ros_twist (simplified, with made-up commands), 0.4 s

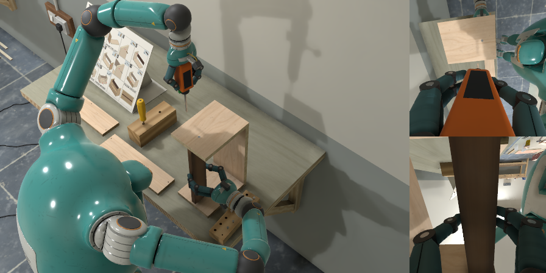R 364 -9 166, -27 96 1, -96 -27 -1, 53, tips 0 -34 145, 12 36 146, -12 36 146. L 376 76 501, 2 1 -100, -99 -11 -2, 35, tips 0 26 145, 12 -26 146, -12 -26 146. Base. Camera -128 -983 1605, 31 58 -76, 87 -50 -3

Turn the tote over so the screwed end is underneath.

right_twist: {linear: {x: 0.000, y: 0.000, z: 0.000}, angular: {x: 0.00, y: 0.00, z: 0.00}}
right_gripper: {position: 0.039}
right_thumb: {thumb_x: 0.000, thumb_y: 0.000, thumb_z: 0.000}
right_index: {index_x: 0.000, index_y: 0.000, index_z: 0.000}
right_middle: {middle_x: 0.000, middle_y: 0.000, middle_z: 0.000}
left_twist: {linear: {x: 0.001, y: 0.128, z: 0.001}, angular: {x: 0.00, y: 0.00, z: 0.00}}
left_gripper: {position: 0.020}
left_thumb: {thumb_x: 0.000, thumb_y: 0.000, thumb_z: 0.000}
left_index: {index_x: 0.000, index_y: 0.000, index_z: 0.000}
left_middle: {middle_x: 0.000, middle_y: 0.000, middle_z: 0.000}
cmd_vel: {linear: {x: 0.000, y: 0.000}, angular: {z: 0.000}}
